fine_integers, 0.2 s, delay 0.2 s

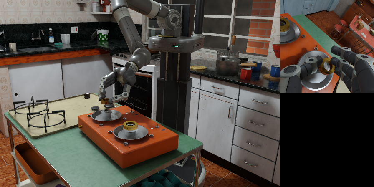R 740 2 173, 84 -15 -53, 11 -90 43, 19, tips 0 -24 175, 30 17 176, 0 18 176, -30 28 179. Base. Camera 1651 640 545, -84 -44 -31, -47 88 1
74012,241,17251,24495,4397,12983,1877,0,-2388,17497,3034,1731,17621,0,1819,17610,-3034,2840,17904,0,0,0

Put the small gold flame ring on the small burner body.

75085,1225,16465,24517,4733,13085,419,0,-1521,17227,3034,1703,17612,0,1789,17600,-3034,1595,17577,0,0,0
